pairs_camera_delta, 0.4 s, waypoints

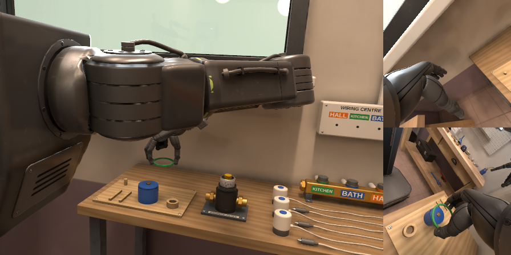R -80 92 806, -10 96 26, -99 -7 -13, 54, tips 12 4 105, 20 70 105, 5 70 105, -8 35 48, -18 35 44. L -377 -72 878, -5 98 20, -15 19 -97, 81, tips 13 10 103, 18 -89 104, 3 -90 105, -11 -90 102, -24 -88 86. Base. Camera 387, 5 -98 -20

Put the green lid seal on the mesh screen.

R: position x=+102 y=+7 z=-6 rotation rx=-4.3 ry=+27.7 rz=+5.9 grip=-15 thumb thumb_x=+0 thumb_y=+8 thumb_z=+0 index index_x=+0 index_y=-4 index_z=+0 middle middle_x=+0 middle_y=-4 middle_z=+0 ring ring_x=+0 ring_y=+0 ring_z=+0 little little_x=+0 little_y=+0 little_z=+0 | L: position x=+0 y=+0 z=+0 rotation rx=+0.0 ry=+0.0 rz=+0.1 | base forward=+0 left=+0 turn_left=+0.0
